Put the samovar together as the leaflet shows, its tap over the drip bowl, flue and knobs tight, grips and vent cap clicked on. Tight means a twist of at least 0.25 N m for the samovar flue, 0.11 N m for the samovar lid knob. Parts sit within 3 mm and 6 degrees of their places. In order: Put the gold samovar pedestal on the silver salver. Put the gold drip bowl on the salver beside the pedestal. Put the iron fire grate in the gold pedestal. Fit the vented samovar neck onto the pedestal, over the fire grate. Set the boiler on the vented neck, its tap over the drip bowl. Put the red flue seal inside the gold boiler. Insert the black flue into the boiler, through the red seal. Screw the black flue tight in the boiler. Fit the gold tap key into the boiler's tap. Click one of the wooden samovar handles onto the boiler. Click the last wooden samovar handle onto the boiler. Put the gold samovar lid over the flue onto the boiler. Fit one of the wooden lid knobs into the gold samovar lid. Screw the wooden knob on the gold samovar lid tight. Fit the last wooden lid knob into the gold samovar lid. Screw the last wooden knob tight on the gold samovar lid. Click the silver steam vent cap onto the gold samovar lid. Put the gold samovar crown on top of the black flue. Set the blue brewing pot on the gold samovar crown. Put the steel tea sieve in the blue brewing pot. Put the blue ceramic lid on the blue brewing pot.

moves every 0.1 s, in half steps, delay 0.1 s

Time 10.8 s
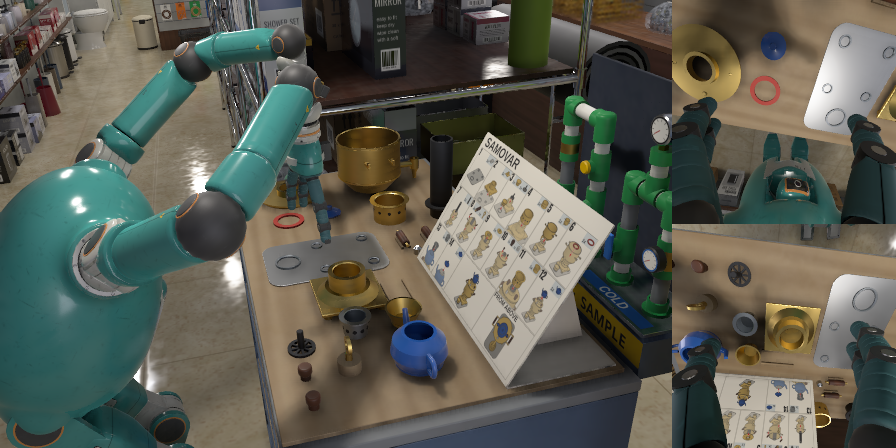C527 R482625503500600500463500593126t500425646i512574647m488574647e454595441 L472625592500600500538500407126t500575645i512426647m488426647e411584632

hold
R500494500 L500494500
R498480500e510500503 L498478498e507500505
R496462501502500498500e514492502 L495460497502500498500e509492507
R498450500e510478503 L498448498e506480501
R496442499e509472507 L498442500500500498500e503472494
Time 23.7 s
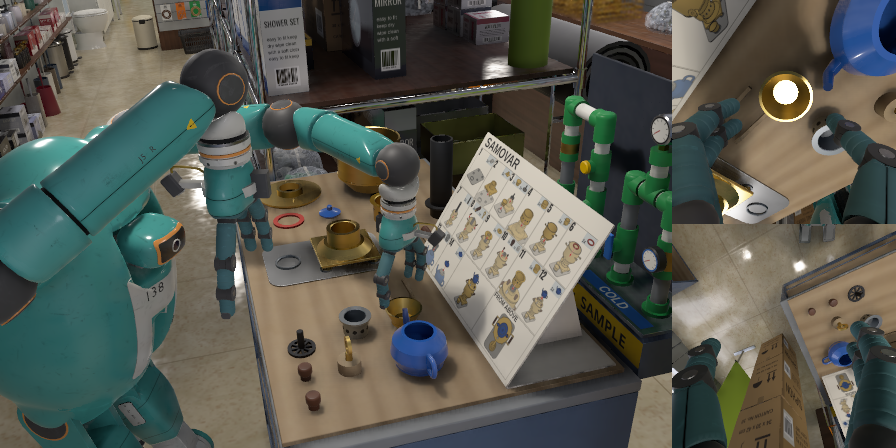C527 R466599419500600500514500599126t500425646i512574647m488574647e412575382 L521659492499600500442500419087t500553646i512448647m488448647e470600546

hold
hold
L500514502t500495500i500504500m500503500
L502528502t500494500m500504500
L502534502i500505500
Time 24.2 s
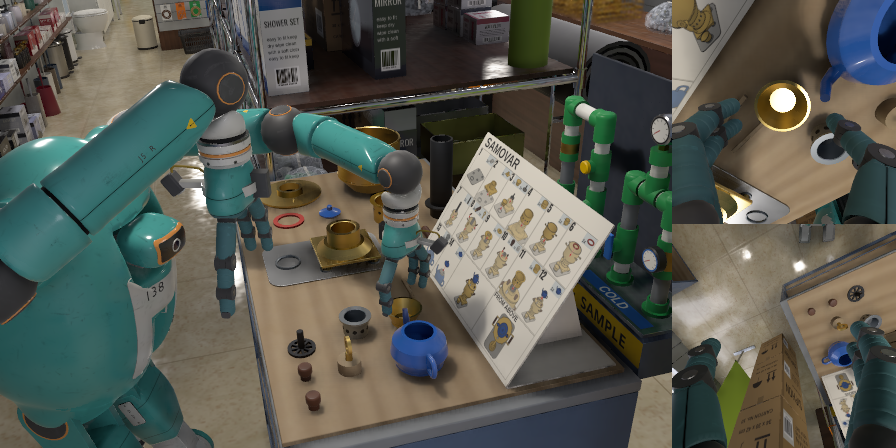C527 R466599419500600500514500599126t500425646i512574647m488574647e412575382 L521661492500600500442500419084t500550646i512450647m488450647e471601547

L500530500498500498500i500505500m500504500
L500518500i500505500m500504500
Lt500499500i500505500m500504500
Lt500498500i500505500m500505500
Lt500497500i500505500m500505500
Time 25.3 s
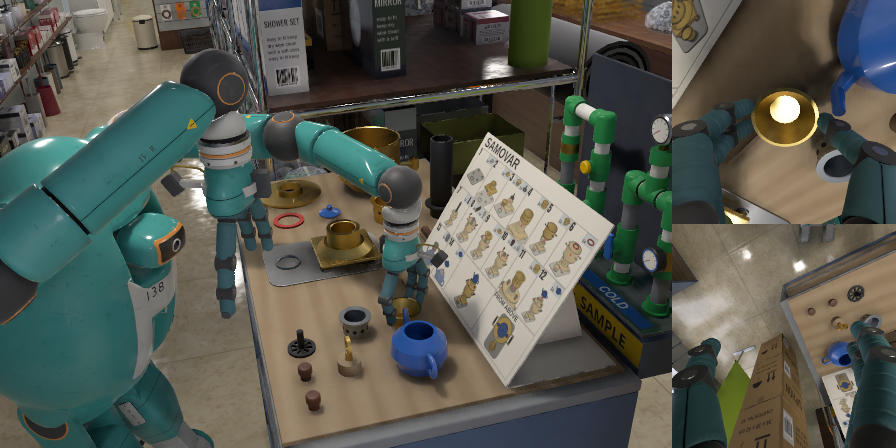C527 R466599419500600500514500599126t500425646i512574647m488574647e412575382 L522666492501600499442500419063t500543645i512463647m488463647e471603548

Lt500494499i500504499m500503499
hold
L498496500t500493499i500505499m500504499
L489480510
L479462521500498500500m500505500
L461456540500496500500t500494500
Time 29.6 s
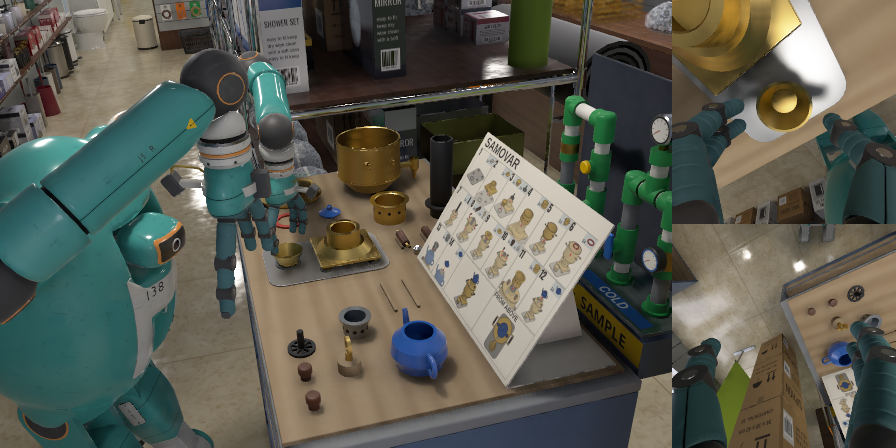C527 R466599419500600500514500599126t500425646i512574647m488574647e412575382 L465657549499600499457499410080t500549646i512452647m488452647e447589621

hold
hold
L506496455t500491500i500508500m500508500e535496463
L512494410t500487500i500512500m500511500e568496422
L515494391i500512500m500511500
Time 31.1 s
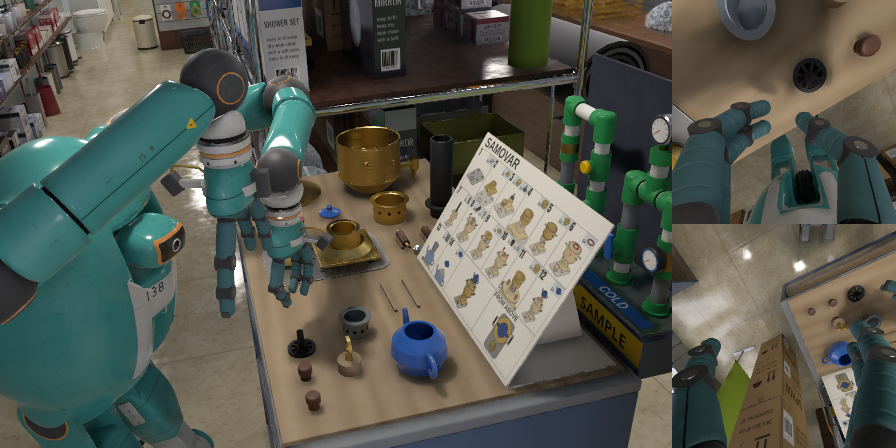C527 R466599419500600500514500599126t500425646i512574647m488574647e412575382 L473654483499600501457500410022t500519645i512479646m488481646e471590557

L506526455i500501500
L503520477498500498500t500498500i500502500m500502500
Lt500501500i500499500m500499500
Lt500497500i500502500m500502500
Lt500502501i500501501m500500501
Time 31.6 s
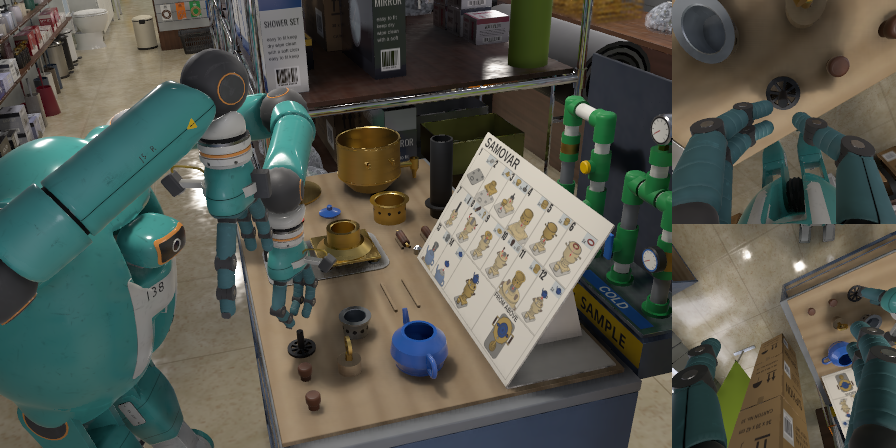C527 R466599419500600500514500599126t500425646i512574647m488574647e412575382 L474657477500600500457500410019t500517645i512481646m488482646e470592551

Lt500500501i500503501m500503501
Lm500504500
Lm500505499
Lm500505499
Lm500505499
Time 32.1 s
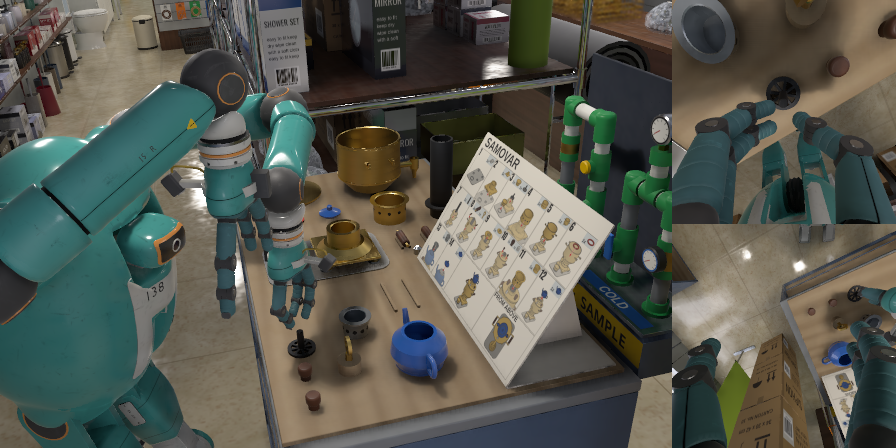C527 R466599419500600500514500599126t500425646i512574647m488574647e412575382 L474657477500600500457500410015t500517646i512484647m488487646e470592551

Lm500505499
Lm500505499
Lm500505499
Lm500505499
Lm500503499
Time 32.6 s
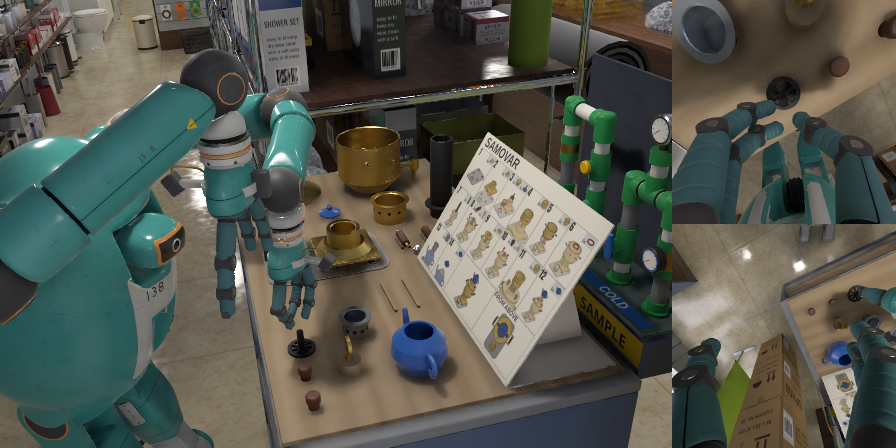C527 R466599419500600500514500599126t500425646i512574647m488574647e412575382 L474657477500600500457500410012t500517646i512484647m488494645e470592551

hold
hold
L502512500
L502524500
L500526500
L500522500
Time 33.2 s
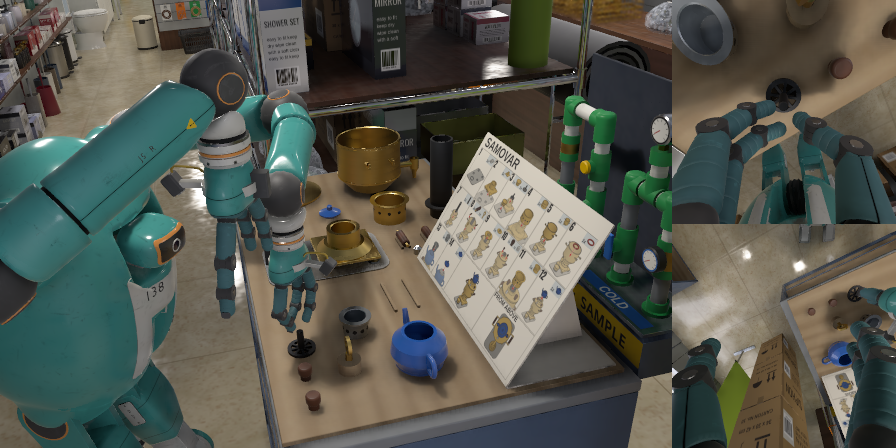C527 R466599419500600500514500599126t500425646i512574647m488574647e412575382 L474661477500600500457500410011t500517646i512484647m488495644e471594551

L500520500
L500518500
L500510500
hold
hold
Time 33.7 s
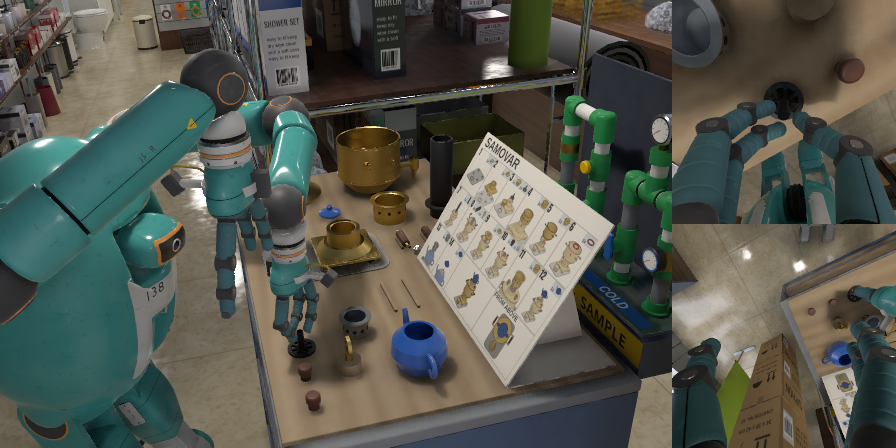C527 R466599419500600500514500599126t500425646i512574647m488574647e412575382 L474665477500600500457500410011t500517646i512484647m488495644e471596551

Lt500496500i500503500
hold
Lt500496500i500503500
Lt500496500i500504500
Li500504500
hold
Lt500497499i500504499
Lt500495498i500506498
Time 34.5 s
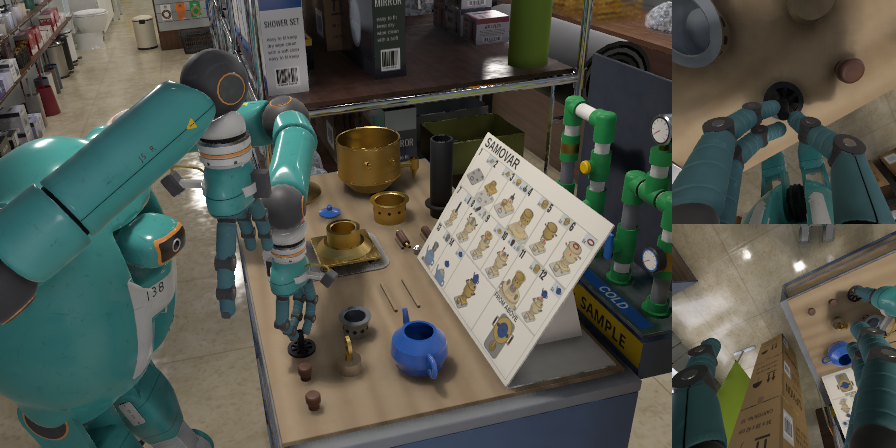C527 R466599419500600500514500599126t500425646i512574647m488574647e412575382 L474665477500600500457500410003t500512646i512488647m488495644e471596551

Lt500494498
Lt500494498i500507498
hold
hold
L500494500
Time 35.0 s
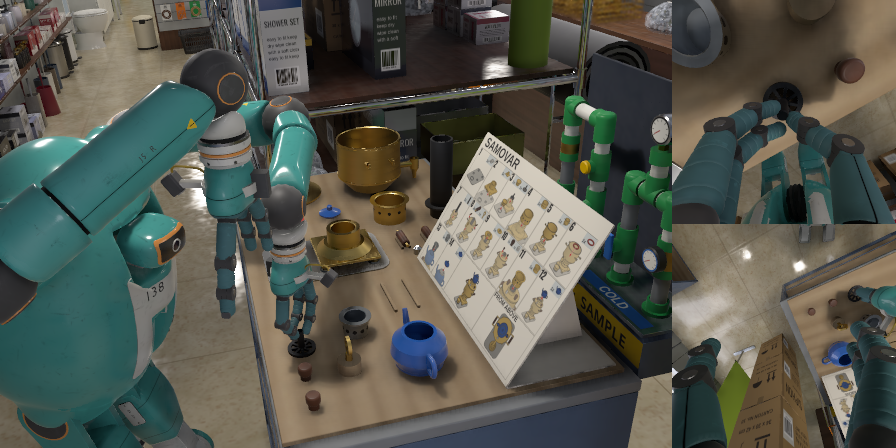C527 R466599419500600500514500599126t500425646i512574647m488574647e412575382 L474665477500600500457500410002t500511646i512489647m488495644e471596551

L500488500
L500486500
L500486500
L500482500
L500480500
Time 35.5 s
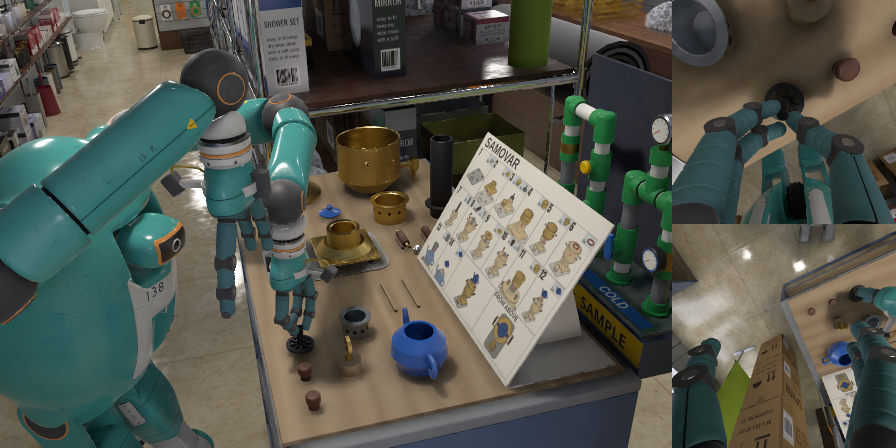C527 R466599419500600500514500599126t500425646i512574647m488574647e412575382 L474662477500600500457500410002t500510646i512488648m488495644e471594551

L500476500
L500474500
L502482500
hold
L500498500
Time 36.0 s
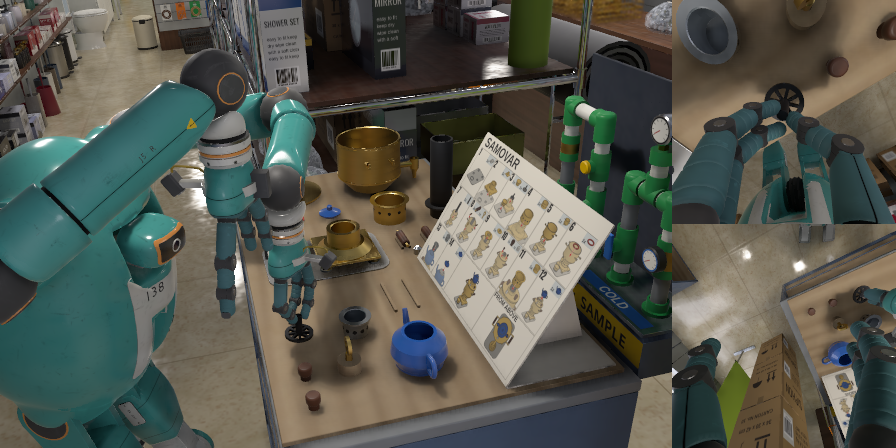C527 R466599419500600500514500599126t500425646i512574647m488574647e412575382 L474656477500600500457500410001t500510646i512488648m488495644e470592551

hold
L501498508
L511488547
L523474590502500498500
L528468611
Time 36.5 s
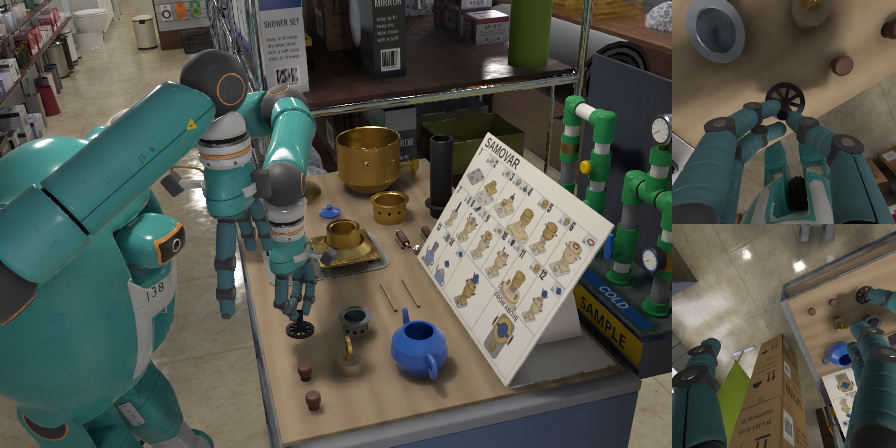C527 R466600419500600500514500599126t500425646i512574647m488574647e412575382 L476654483501600500457500410001t500510646i512488648m488495644e471590561

L526470613502500498500
L526470611
L526468611502500500500e476478600
L526470611502500500500e467478596
L526472611502500498500
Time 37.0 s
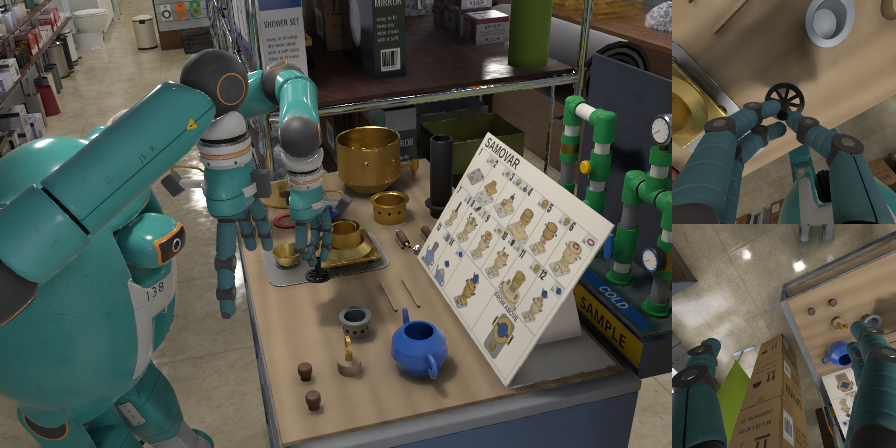C527 R466600419500600500514500599126t500425646i512574647m488574647e412576382 L484646514503600501457502410001t500510646i512488648m488495644e466585590

L526476611502500498500
L526488613504500499500
L528496611
L527500605502500498500
L520510584
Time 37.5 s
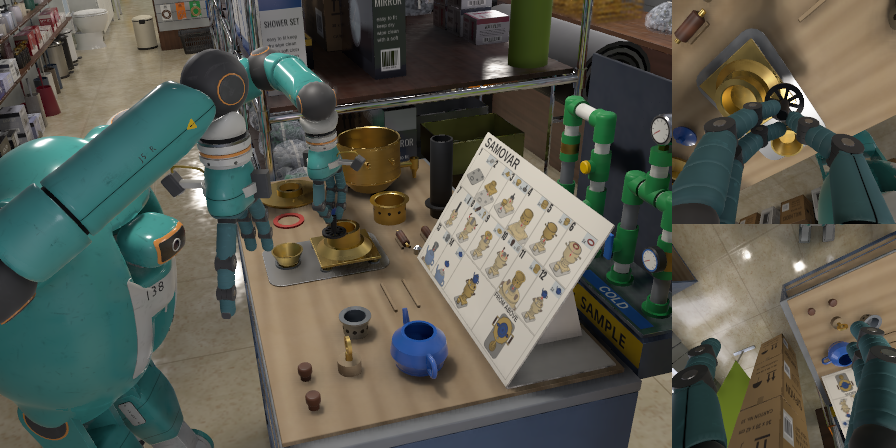C527 R466599419500600500514500599126t500425646i512574647m488574647e412575382 L492642548505600502457504410001t500510646i512488648m488495644e454585612

L512518559
L506514529502500500500
hold
hold
hold
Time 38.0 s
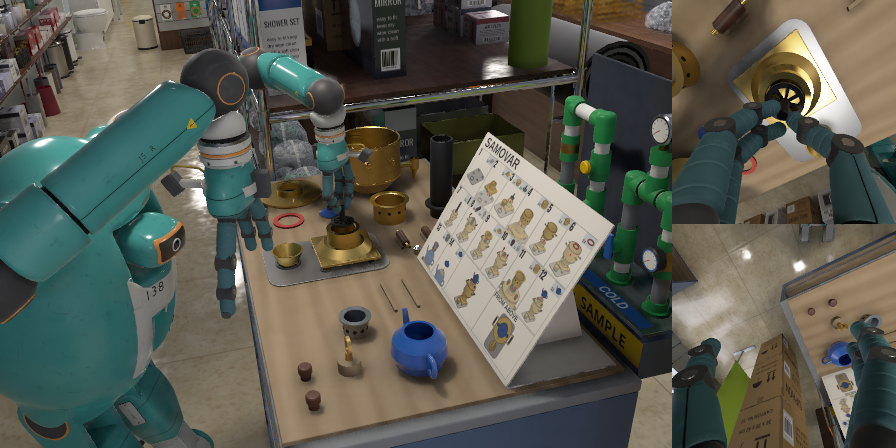C527 R466599419500600500514500599126t500425646i512574647m488574647e412575382 L493644556505600503457504410001t500510646i512488648m488495644e450586617

L500508500
L500518500
L500522500e500500500
L500520500
L500522500
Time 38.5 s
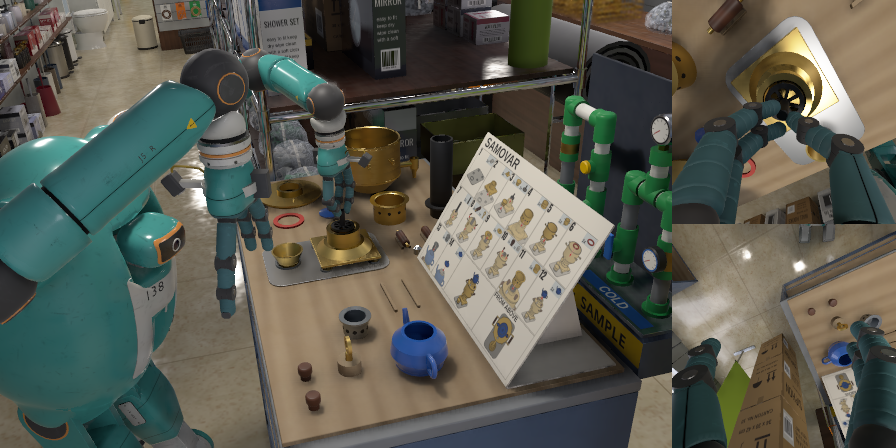C527 R466599419500600500514500599126t500425646i512574647m488574647e412575382 L494648556505600503457505410001t500510646i512488648m488495644e450587617

L500528500
L500530500
L500528500
L500516500
hold
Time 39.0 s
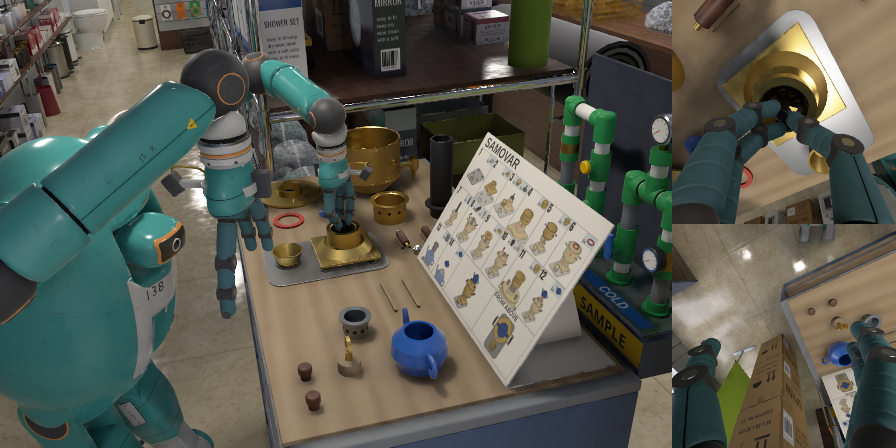C527 R466599419500600500514500599126t500425646i512574647m488574647e412575382 L494655556505600503457505410001t500510646i512488648m488495644e451590617

hold
Lt500503499i500497500
hold
Lt500503499
Lt500504500i500497500
L500500500t500505501
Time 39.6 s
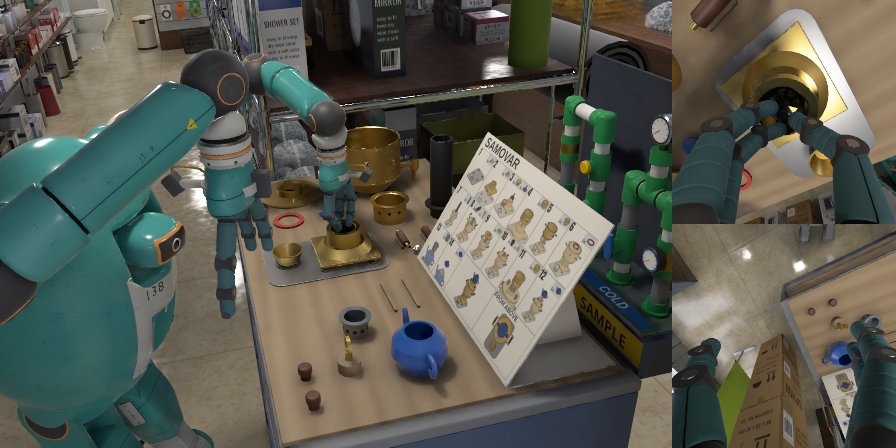C527 R466599419500600500514500599126t500425646i512574647m488574647e412575382 L494655556505600503457505410007t500514645i512485648m488495644e451590617

Li500499499
hold
hold
Li500499500
Li500499500
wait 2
L500482500
L500466500
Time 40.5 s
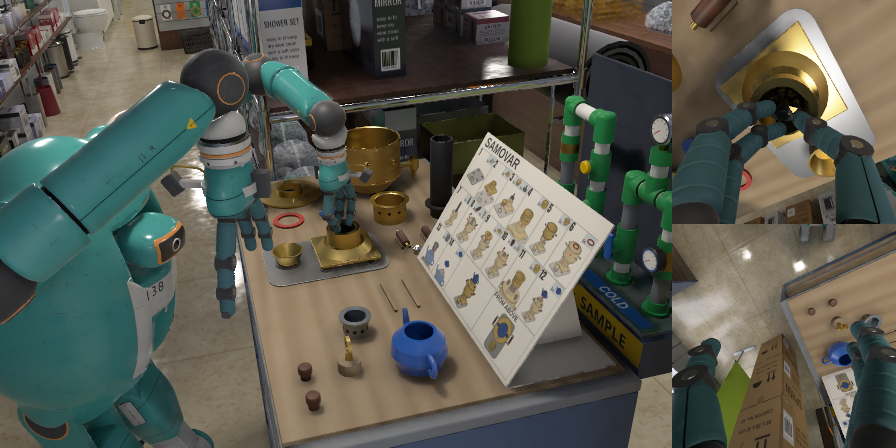C527 R466599419500600500514500599126t500425646i512574647m488574647e412575382 L494654556505600503457505410011t500518646i512484647m488495644e451589617

L500458500
L500462500
L500476498
hold
hold
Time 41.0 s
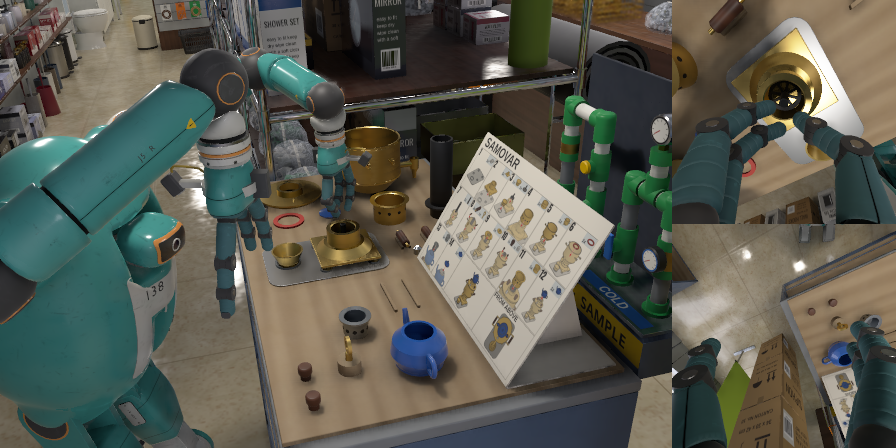C527 R466599419500600500514500599126t500425646i512574647m488574647e412575382 L493646556505600503457505410011t500518646i512484647m488495644e450586617

hold
Lt500505502i500495502m500494503
Lt500526506i500478504m500472508
Lt500543504i500455503m500444506
Lt500546498i500451498m500443500
Lt500534494i500467496m500465497
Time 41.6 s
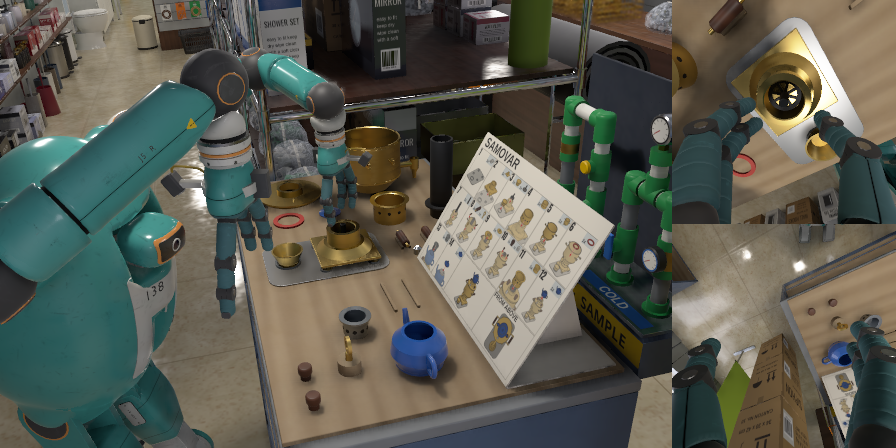C527 R466599419500600500514500599126t500425646i512574647m488574647e412575382 L493646556505600503457505410093t500557651i512445651m488448652e450586617

Li500481495m500478494
Lt500506498
Lt500502499
Lt500502499
L516480512500498498500t500493500i500508500m500508500
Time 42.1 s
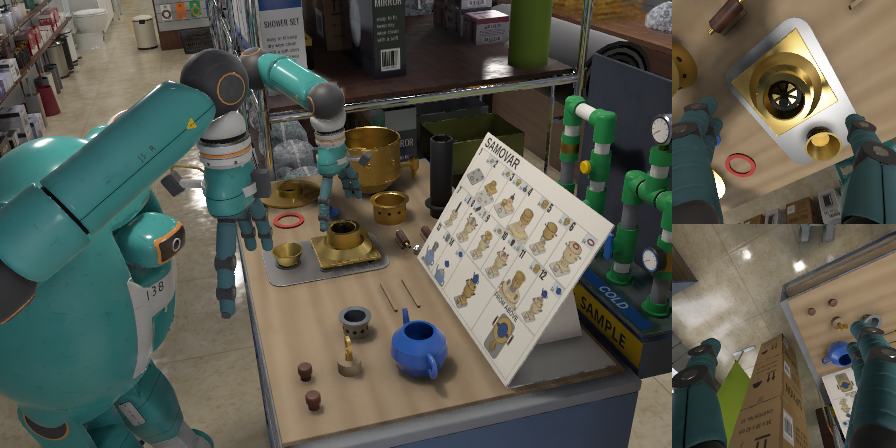C527 R466599419500600500514500599126t500425646i512574647m488574647e412575382 L493646556505600503457505410126t500574646i512426647m488427647e450586617

L543446530497496494500t500488500i500512500m500512500
L561420544495494491500t500491500i500508500m500508500
L566414549494492489500t500497501i500501501m500500501
L566414549497492490500t500503499i500502499m500501499
L567416547497492490500t500500499i500503499
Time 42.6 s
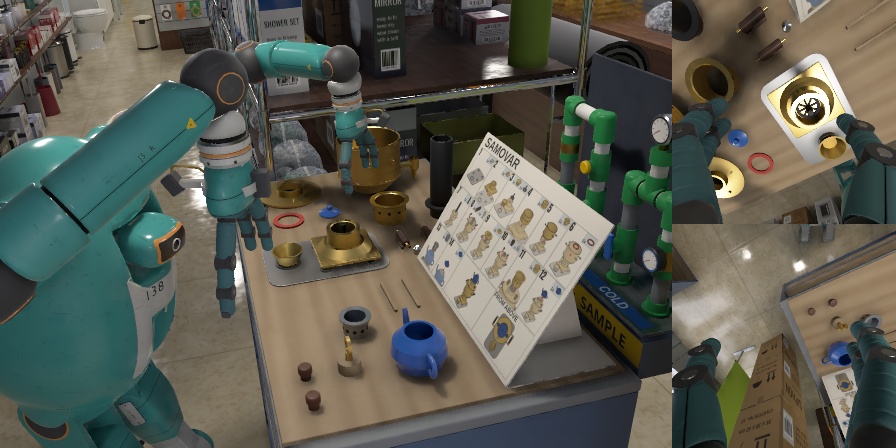C527 R466599419500600500514500599126t500425646i512574647m488574647e412575382 L509627567513599499462504407112t500565646i512436647m488436648e448582618

L571424543494492489500t500498499e508478483
L578436539494492487500t500495501i500502501m500502501e513480476
L590456536496492484500t500488502i500508502m500508502
L601476526496492482500t500499500i500499500m500501500
L608500521493500481500i500498499m500498499
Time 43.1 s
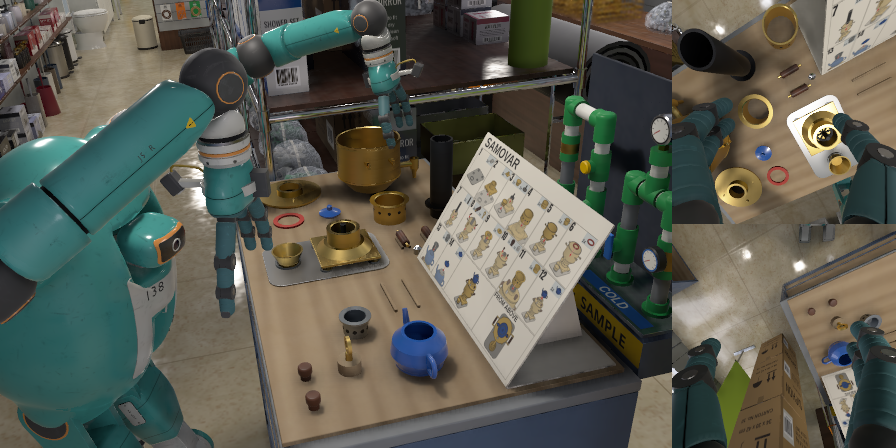C527 R466599419500600500514500599126t500425646i512574647m488574647e412575382 L532612577524597495470502405097t500557647i512443648m488443648e454579609

L612514521493512477500m500496499
L610524523492524471500
L604532522492536469500
L591544514494532473500
L570562496497516480500
